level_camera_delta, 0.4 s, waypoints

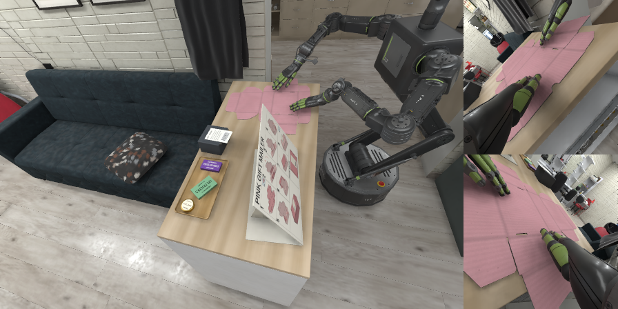R 253 777 1178, -7 100 -3, -88 -8 -47, 29, tips 55 104 75, 27 144 97, 2 152 103, -18 143 100, -39 120 89. L 323 779 911, -5 100 3, 85 5 -52, 31, tips 56 -104 74, 27 -143 97, 3 -156 99, -18 -145 97, -40 -123 85. Base. Camera 761, -10 75 65, 99 13 0

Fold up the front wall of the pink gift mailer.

R502493499502499496497t500500500i500500500m504495506r500502497l499503496 L500492500499500498495t501501500i499501501m502509510r501503504l500500500 B500500500
